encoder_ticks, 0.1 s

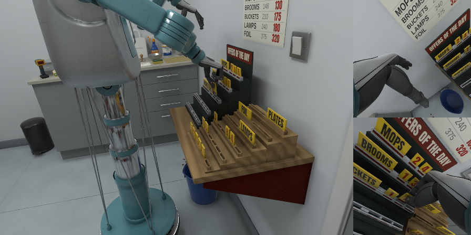R joints 57 24 -93 97 14 -77 94, 464 -76 170, 8 -1 -100, 99 -10 8, 0, tips 15 36 125, 17 51 125, 7 44 65. L joints 48 46 -38 129 43 -101 53, 432 221 398, 0 0 -100, -100 0 0, 96, tips 15 12 123, 21 -106 124, 4 -106 125. Torso joints 542. Base. Camera 164 -1015 479, 11 90 -42, 98 -16 -9
2694,2318,986,3149,2202,1175,3113,0,15,36,125,17,51,125,7,44,65,2592,2575,1612,3514,2534,900,2654,96,15,12,123,21,-106,124,4,-106,125,542,0,0,2048

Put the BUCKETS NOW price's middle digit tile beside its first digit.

2693,2314,996,3134,2226,1181,3107,0,16,44,122,17,48,123,7,44,65,2592,2575,1612,3514,2534,900,2654,96,15,12,123,21,-106,124,4,-106,125,542,0,0,2048
